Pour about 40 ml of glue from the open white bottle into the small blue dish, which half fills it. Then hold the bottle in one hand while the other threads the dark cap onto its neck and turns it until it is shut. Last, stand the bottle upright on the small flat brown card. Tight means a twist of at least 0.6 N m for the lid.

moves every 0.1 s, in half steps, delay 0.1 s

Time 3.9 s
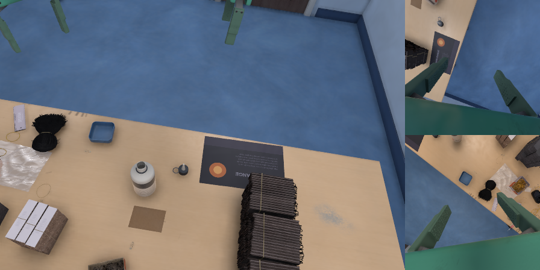C555 R418614394511598486429498430104e395590488 L527617419490599490499510599104e504581511

hold
B501504499
B504513498
B509527496
B514540493
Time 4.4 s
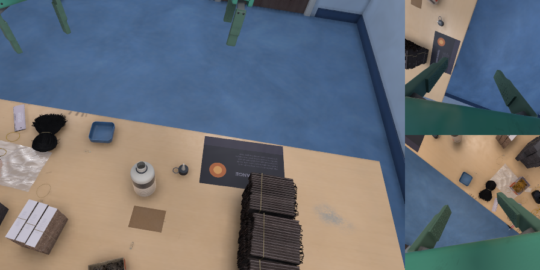C555 R420614393511598486429498430104e397590487 L529618417489599490500510599104e505581510

B517550491
B520557490
B521561490
B520560490
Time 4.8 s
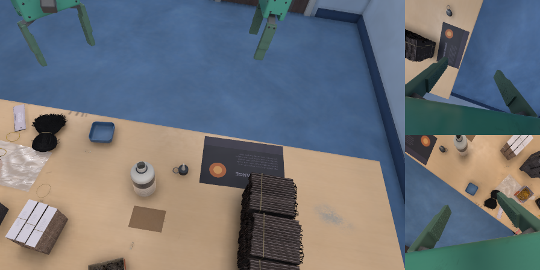C555 R438614383511598485427498432104e414590479 L547617405489599490502510599104e523581499

B519557490
B517551491
B514541492
B510529495
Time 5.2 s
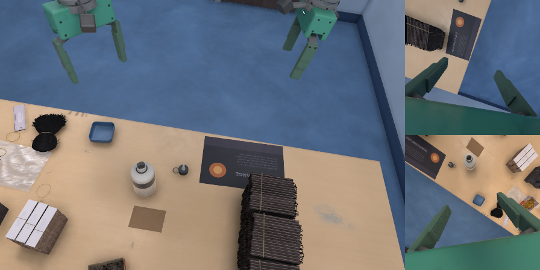C555 R456614372510598485425498434104e436590468 L566617390489599490505511599104e546581486

B506516497
hold
hold
hold
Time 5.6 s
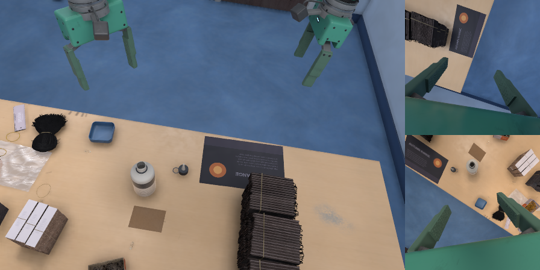C555 R460614369510598485424498435104e443590464 L570617387489599490506510599104e553581480

hold
hold
hold
R503500499496502499500
R508500496489506496500
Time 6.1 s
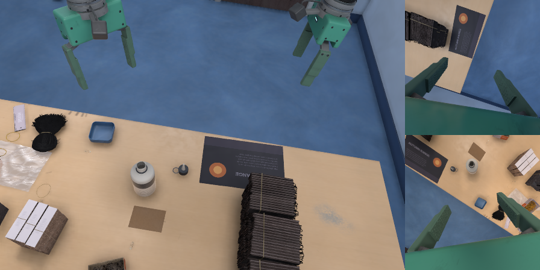C555 R460614369510598485424498435104e443590465 L570617387489599490506510599104e553581481

R514500492481512495500
R517500489473516492500
R519498488469520491500
R521498489467520490500
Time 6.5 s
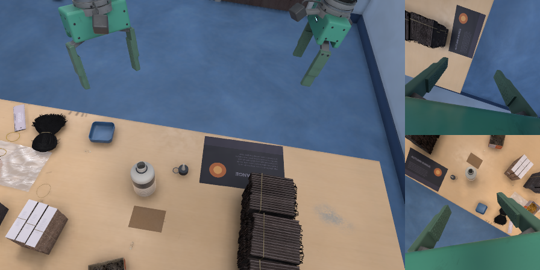C555 R462614367512595472420493441104e443594470 L570617387489599490506510599104e553581481

R522496487466520489500
R522496487466520489500
R519496488466520489500
R518496487466520489500
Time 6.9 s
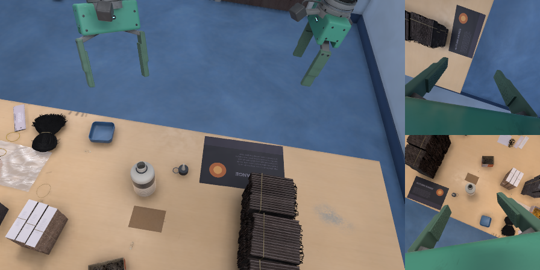C555 R467613365513585449411487456104e442599482 L570617387489599490506510599104e553581481

R517494489466522489500
R519492490466522489500
R519494490466520489500
R517494489466520489500
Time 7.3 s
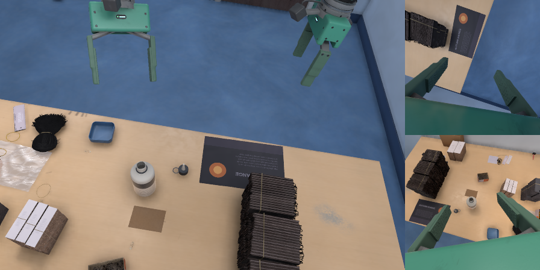C555 R470612363509569429405485473104e441603493 L570617387489599490506510599104e553581481

R514492490466520489500
R516492491466522489500
R515492493466522489500
R515492493466520489500
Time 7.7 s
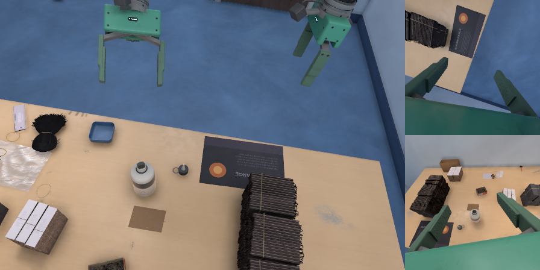C555 R474611361502550413401488491104e439604501 L570617387489599490506510599104e553581481

R515492495466520489500
R515492495466520489500
R512492496471516491500
R510494497477512493500
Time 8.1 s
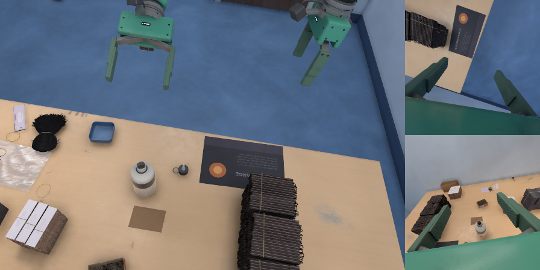C555 R477609360491528404400495508104e438605503 L570617387489599490506510599104e553581481

R505494498487508495500
R503498499494504498500
hold
hold
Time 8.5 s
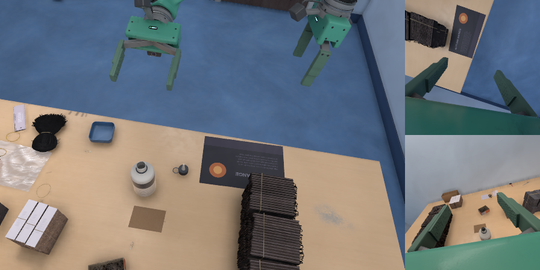C555 R478608359486518403401500514104e438605502 L570617387489599490506510599104e553581481

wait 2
R500502500 L500502500
R500510500e500510500 L500508500e500508500
R500520500e500520500 L500520500e500520500
R500530500e500532500 L500530500e500532500
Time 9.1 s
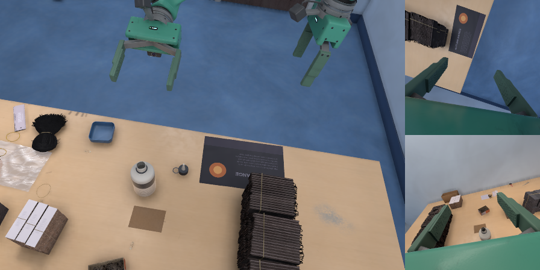C555 R478609359486518403401500514104e438606502 L570618387489599490506511599104e553581481

R500538500e500540500 L500538500e500540500
R500548500e500546500 L500548500e500546500
R500554500e500546500 L500556500e499548502
R500554500e500546500 L500554500e499548502
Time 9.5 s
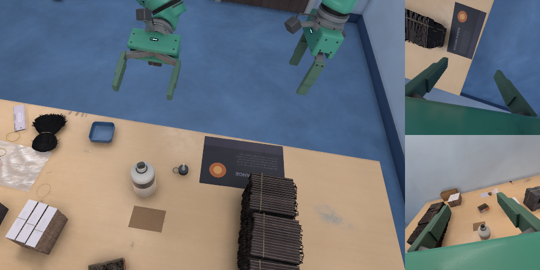C555 R478617359486518403401500514104e438613502 L570626387489599490506510599104e553589481

R500552500e500546500 L500550500e499548502
R500544500e500544500 L500544500e500546500
R500544500e500544500 L500546500e500546500
R500544500e500544500 L500544500e500544500
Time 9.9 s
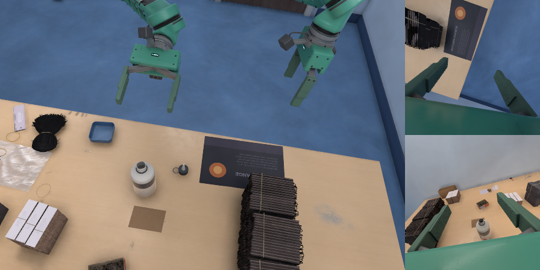C555 R478627359486518403401500514104e438623502 L570637387489599490506510599104e553599481

R500542500e500546500 L500542500e500542500
R500548500e500548500 L500546500e500546500
R500548500e500546500 L500546500e500548500
R500546500e500546500 L500546500e500546500
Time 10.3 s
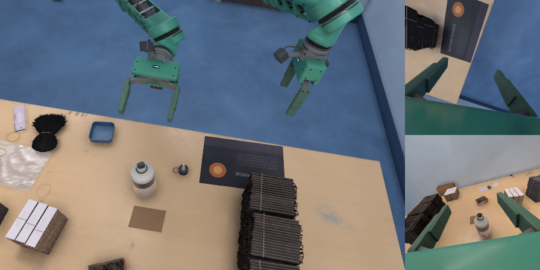C555 R478637359486518403401500514104e438632502 L570646387489599490506510599104e553608481

R500542500e500546500 L500542500e500544500
R500542500e500546500 L500542500e500544500
R500548500e500546500 L500548500e500548500
R500546500e500546500 L500548500e500546500
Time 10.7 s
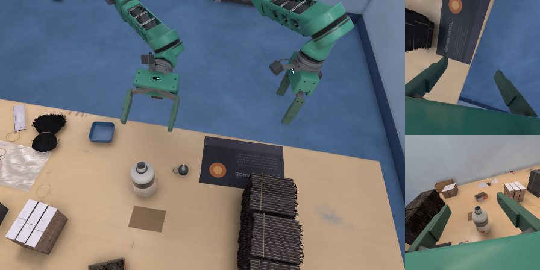C555 R478646359486518403401500514104e438642502 L570655387489599490506511599104e553618481

R500546500e500546500 L500546500e500546500
R500544500e500546500 L500544500e500546500
R500546500e500546500 L500546500e500546500
R500548500e500546500 L498548499e500546500
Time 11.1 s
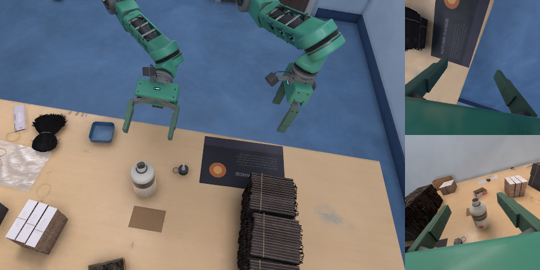C555 R478656359486518403401500514104e438651502 L570665387489599490506510599104e553627481

R500544500e500544500 L500542500e500544500
R500536500e500544500 L500536500e501542498
R500528500e500540500 L500528500e501536498
R500518500e500528500 L500518500e501524498
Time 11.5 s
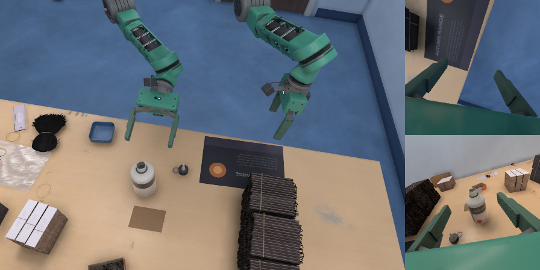C555 R478665359486518403401499514104e438661502 L570674387489599490506510599104e553637481

hold
hold
hold
hold
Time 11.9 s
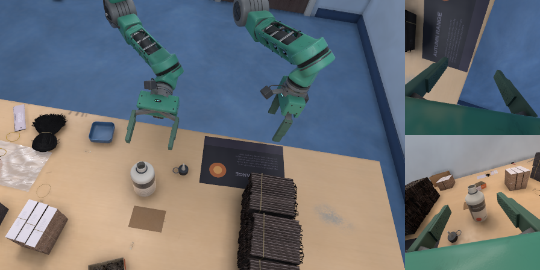C555 R478667359486518403401500514104e438664502 L570676387489599490506510599104e553640481

hold
R497510490
R496522477498500499500
R492536459
R487546444500502500486
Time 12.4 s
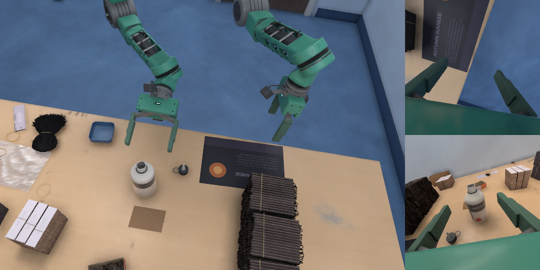C555 R478669357486517402401500514104e439664500 L570676387489599490506510599104e553640481

R487546433
R489538427500500500500
R490528434
R489520443501500498460
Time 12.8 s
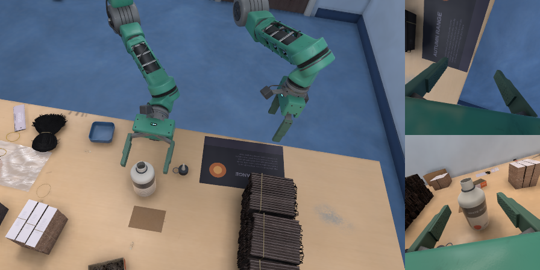C555 R476677344486517403401500515102e443664491 L570676387489599490506511599104e553640481

R493512461501500498460
R498506478500500500460
R499504491500500500460
R499502497500500500460
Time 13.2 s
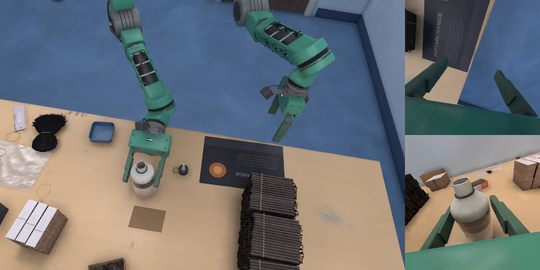C555 R474680335486517402401500515068e446662484 L570676387489599490506511599104e553640481

R500500500500500500460
R500500500500500500490
R500500500500500500490
R500500500500500500490
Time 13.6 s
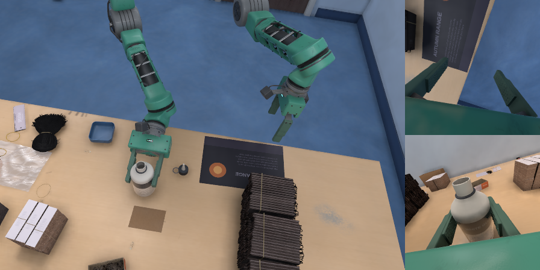C555 R474680335486517402401500515058e446662483 L570676387489599490506510599104e553640481

hold
hold
hold
hold
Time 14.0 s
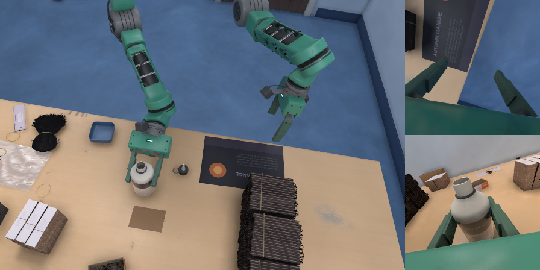C555 R474680335486517402401500515058e446662483 L570676387489599490506510599104e553640481

hold
R499490502 L496502499
R499478504 L487502495500500500460
R490462509502500505500 L466504487501500498460
R475456521505500510500 L445504475503500497460
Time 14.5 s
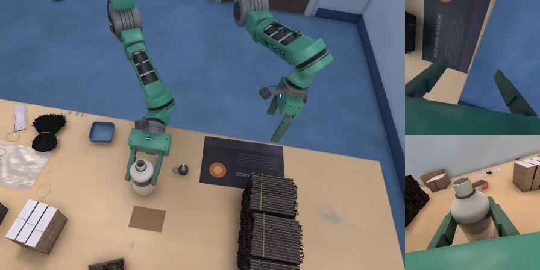C555 R474678336486517403401500515058e446662484 L568676386489599490506510599104e553640481

R452462542507502520500 L421508466503500497500
R434476563511504528500 L403508457503500497460
R423490576513506535500 L394512458504500495460
R417494580514506537500 L393510456504500495466
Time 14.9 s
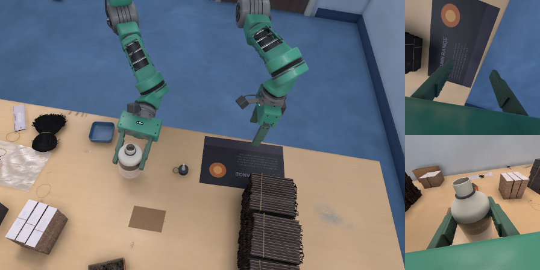C555 R464671345481521404403484516058e442663492 L551678379492599493506507600075e554639476

R414498581514506537500 L395508454503500497500
R413500583514506537500 L393508454503500497500e480498439
R413504583514508537500 L397510457502498494500
R414506581515508540500 L397510455502498494500
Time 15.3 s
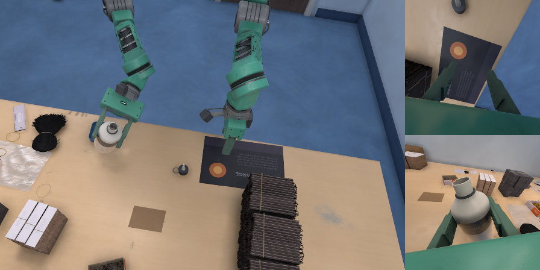C555 R446671363471525407411457516058e436663509 L530680370496600497506504600061e551638464

R413510583515506540500 L395508454503500497500
R414512581516506538500 L397510455503500497500
R424514572516506538500 L410508462503500497500
R437516560516504538500 L426506468
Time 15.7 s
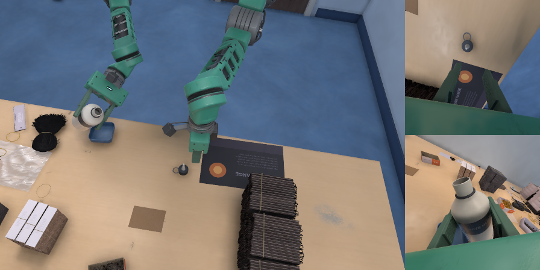C555 R429673379461525412427433514058e432660525 L508682361499600499505501600046e544634450

R460520538518502537500 L455502477500500500500
R480524520519500535500 L479502488
R495520507520498533500 L495502496
R499518502520498531500
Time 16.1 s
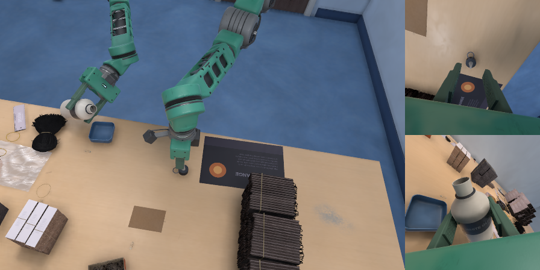C555 R422678386453526415446416504058e432657533 L500683357500600500505500600046e538631443

R500510500519500530500
R498508499519500530500 L498500499
R500504500516498525500
R497502501512498519500
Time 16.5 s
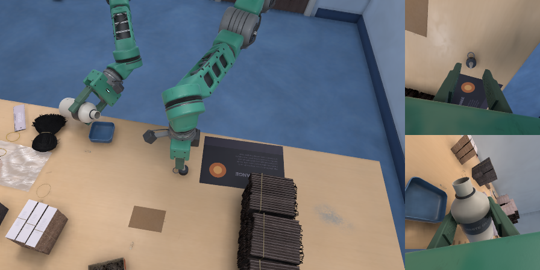C555 R421680387448526419466406492058e431658530 L500683357500600500505500600046e538631443

R499500502507500511500
R500500500502500505500
hold
hold
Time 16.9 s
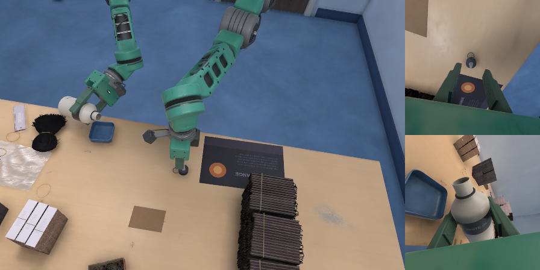C555 R421680387447526419473405487058e431658529 L500683357500600500505500600046e538631443

hold
hold
R500498500
hold
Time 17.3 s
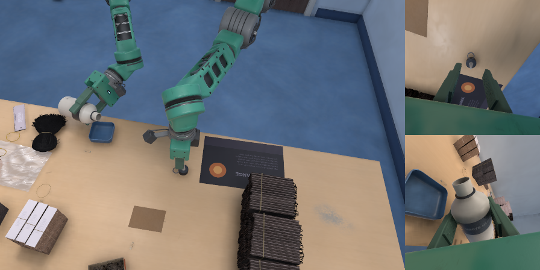C555 R421680387447526419472405488058e431658529 L500683357500600500505500600046e538631443

L500500500
hold
R498500499501500503500
R493502502507500511500
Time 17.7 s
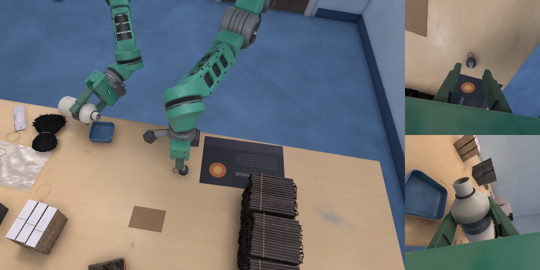C555 R421680387447526419472405488058e431658529 L500683357500600500505500600046e538632443

R487506501510500519500
R489504500507500515500
R496502500
hold
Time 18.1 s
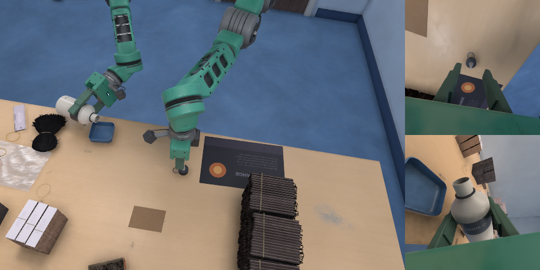C555 R419681387445525420481403483058e431658529 L500683357500600500505500600046e538632443

hold
hold
hold
R500500500504500506500
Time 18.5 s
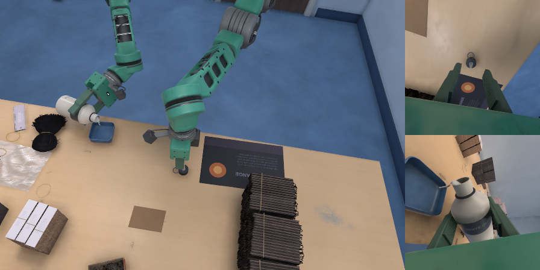C555 R420681387445525421481403483058e431658529 L500683357500600500505500600046e538632443

R500500500505500510500
R501500498504500508500
hold
hold
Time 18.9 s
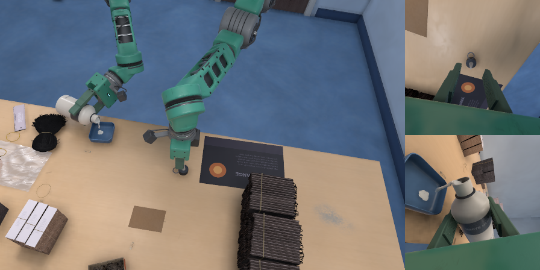C555 R420681387443524421486403481058e431659528 L500683357500600500505500600046e538632443

hold
hold
hold
R500500500501500503500
